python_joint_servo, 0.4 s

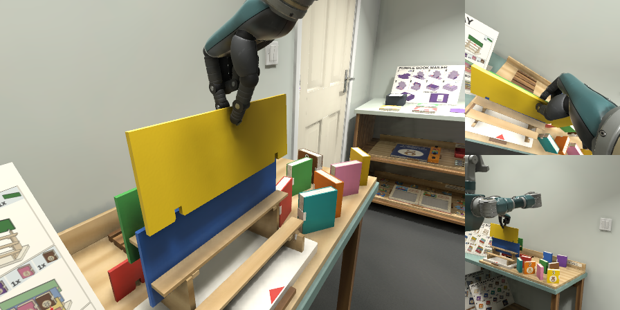R joints 99 16 -97 124 56 -99 114, 436 72 307, 9 0 -100, 99 -11 9, 0, tips 15 37 124, 16 53 126, 7 44 63, -10 43 56, -22 42 51. Torso joints 787. Base. Camera 219 344 373, 59 -74 -34, -79 -61 -5
arm.servo_j([1.725, 0.276, -1.686, 2.171, 0.979, -1.728, 1.989])
arm.gripper.move(0.000)
arm.move_thumb(0.015, 0.037, 0.124)
arm.move_index(0.016, 0.053, 0.126)
arm.move_middle(0.007, 0.044, 0.063)
arm.move_ring(-0.010, 0.043, 0.056)
arm.move_little(-0.022, 0.042, 0.051)
torso.move(0.787)
base.move(0.000, 0.000, 0.000)

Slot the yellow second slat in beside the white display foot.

arm.servo_j([1.575, 0.216, -1.873, 2.193, 0.775, -1.719, 2.141])
arm.move_thumb(0.017, 0.048, 0.120)
arm.move_index(0.018, 0.043, 0.122)
arm.move_middle(0.007, 0.045, 0.063)
arm.move_little(-0.021, 0.042, 0.051)
torso.move(0.786)
